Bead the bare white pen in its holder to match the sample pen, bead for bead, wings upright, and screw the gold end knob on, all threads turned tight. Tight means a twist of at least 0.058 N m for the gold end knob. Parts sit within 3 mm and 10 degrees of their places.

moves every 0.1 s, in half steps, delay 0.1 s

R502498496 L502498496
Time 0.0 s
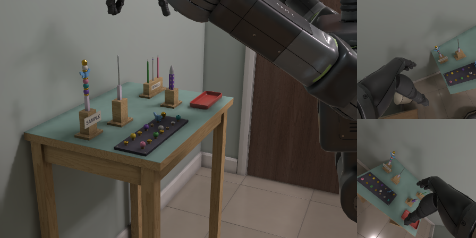C522 R513541579500600500403500526096t515488623i521606624m504606625r487607622l472604602e589531617 L479533503500600500597500474096t515512623i521394624m504394625r487393622l472396602e509511422

Rm500498500
Ri498500500m500481499r500489501l500498501
R502496499i496500500m500456485r500458494l502476507
Ri495500500m502444462r502436467l506446496
Rm502457456r503448447l507438468
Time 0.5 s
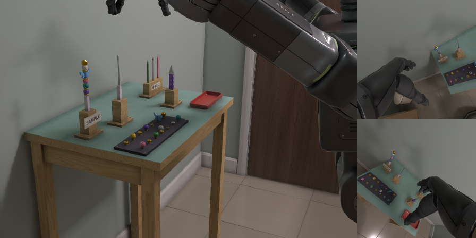C522 R513541579500600500403500526087t515488623i518605624m504574618r487579621l473591608e589531617 L479533503500600500597500474096t515512623i521394624m504394625r487393622l472396602e509511422

Ri498500500m502481468r502476454l504461454
Rm501495486r501496475l502487462
Rm500499494r500500493l500501483
Ri499499500m500500495r500500497l501500495
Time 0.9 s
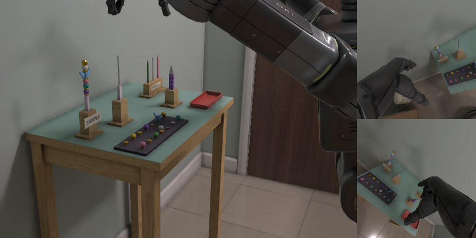C522 R513541580500600500403500526072t515488623i516605624m506543579r490540569l478539563e589531617 L479533503500600500597500474096t515512623i521394624m504394625r487393622l472396602e509511422

R498504494t500506501i499494501l501500498 L502498499
R492514489t500511501i500489501r500500499
R484526482500498500500t500512501i500486499l500500499
R478538476500496500500t500511499i500487493
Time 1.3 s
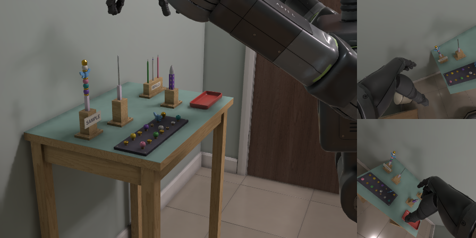C522 R512543578500600500403500526059t515496624i515596625m506544574r490540567l479539560e588531617 L479533503500600500597500474096t515512623i521394624m504394625r487393622l472396602e509511422

R469552471500496500500t500510494i500487486
R463564465501496502500t500512486i501488484
R456572460501494502500t500511484i501490489
R454578457500494500500t501510488i502490496
